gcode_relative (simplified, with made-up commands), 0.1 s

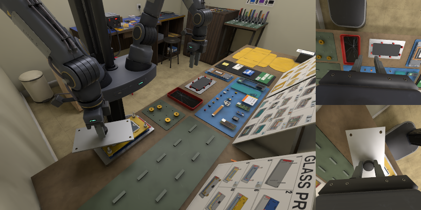R 380 -277 123, 0 0 -100, -88 47 0, 31. L 349 301 172, 0 0 -100, 1 100 0, 35. Base. Camera 755 -377 533, -54 54 -65, 70 72 1

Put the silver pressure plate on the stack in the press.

T1 G91 G1 X-0.6 Y15.3 Z-1.9 A0.1 B-0.1 C6.0 S22.2
T2 G91 G1 X0.2 Y0.3 Z-0.2
